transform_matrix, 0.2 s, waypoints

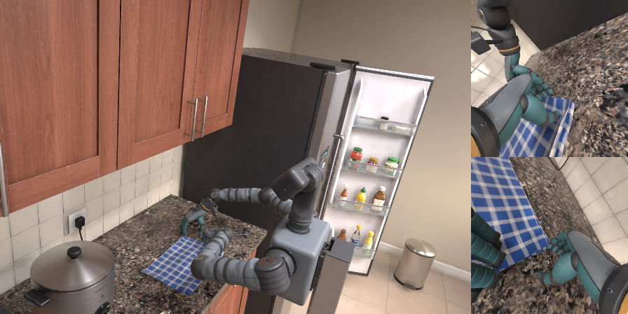R 583 -264 928, -6 -5 -100, 79 61 -8, 57, tips 15 11 124, 21 83 125, 4 83 125, -13 83 122, -27 85 109. L 441 -223 934, 17 -17 -97, -68 69 -24, 41, tips 15 -20 124, 21 -75 125, 4 -75 125, -13 -76 122, -27 -78 109. Camera -118 1004 1886, 37 -86 -35, -89 -43 14
right matrix: -0.613 0.788 -0.059 0.583 0.790 0.612 -0.046 -0.264 0.000 -0.075 -0.997 0.928; gripper: 0.057; thumb: 0.015 0.011 0.124; index: 0.021 0.083 0.125; middle: 0.004 0.083 0.125; ring: -0.013 0.083 0.122; little: -0.027 0.085 0.109
left matrix: -0.708 -0.685 0.174 0.441 -0.706 0.688 -0.168 -0.223 -0.004 -0.242 -0.970 0.934; gripper: 0.041; thumb: 0.015 -0.020 0.124; index: 0.021 -0.075 0.125; middle: 0.004 -0.075 0.125; ring: -0.013 -0.076 0.122; little: -0.027 -0.078 0.109

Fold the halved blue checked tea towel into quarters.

right matrix: -0.614 0.786 -0.069 0.582 0.789 0.612 -0.053 -0.264 0.000 -0.087 -0.996 0.924; gripper: 0.059; thumb: 0.015 0.011 0.125; index: 0.020 0.088 0.125; middle: 0.004 0.083 0.126
left matrix: -0.707 -0.686 0.172 0.440 -0.707 0.687 -0.169 -0.222 -0.002 -0.241 -0.971 0.940; gripper: 0.048; thumb: 0.018 -0.013 0.125; little: -0.027 -0.077 0.109
